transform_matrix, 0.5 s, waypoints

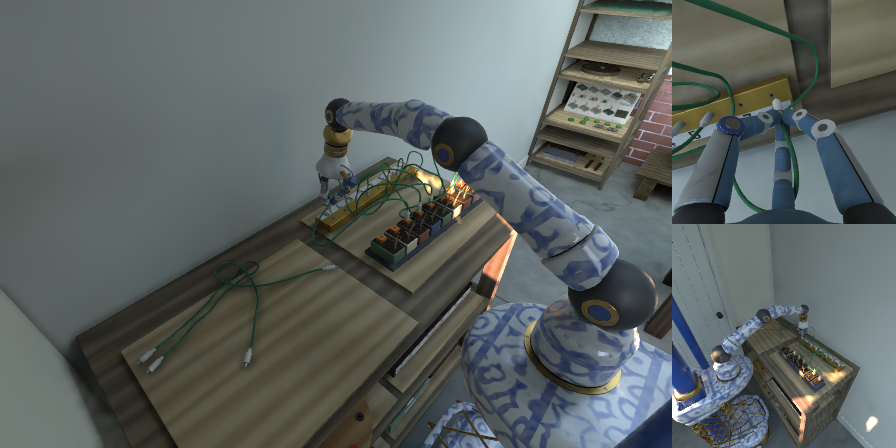R 712 -14 951, 11 11 -99, 70 70 16, 3, tips 0 -13 146, 7 2 148, -7 2 148. Base. Camera 101 562 1537, 56 -55 -63, -72 -69 -3
matrix: -0.706 0.699 0.114 0.712 0.708 0.698 0.106 -0.014 -0.006 0.155 -0.988 0.951; gripper: 0.003; thumb: 0.000 -0.013 0.146; index: 0.007 0.002 0.148; middle: -0.007 0.002 0.148
base: 0.000 0.000 0.000

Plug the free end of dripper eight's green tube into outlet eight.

matrix: -0.705 0.700 0.114 0.712 0.709 0.697 0.107 -0.014 -0.005 0.157 -0.988 0.949; gripper: 0.000; thumb: 0.000 -0.008 0.144; index: -0.003 -0.002 0.142; middle: 0.004 -0.002 0.142
